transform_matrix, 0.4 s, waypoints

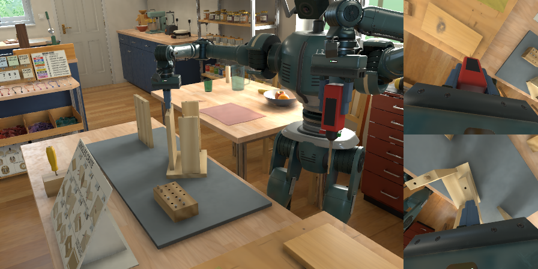R 342 -474 300, 1 -1 -100, 57 -82 1, 0. L 502 270 461, 14 4 -99, -4 -100 -4, 42. Base. Camera 1319 598 737, -69 -63 -37, -66 75 -5
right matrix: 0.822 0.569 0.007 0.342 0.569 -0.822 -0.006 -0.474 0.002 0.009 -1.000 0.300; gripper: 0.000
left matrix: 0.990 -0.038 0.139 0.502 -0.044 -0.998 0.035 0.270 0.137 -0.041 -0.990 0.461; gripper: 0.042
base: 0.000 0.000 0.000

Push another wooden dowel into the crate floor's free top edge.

right matrix: 0.822 0.570 -0.003 0.341 0.570 -0.822 -0.004 -0.475 -0.005 0.002 -1.000 0.282
left matrix: 0.990 -0.038 0.138 0.503 -0.044 -0.998 0.037 0.269 0.136 -0.042 -0.990 0.461; gripper: 0.032
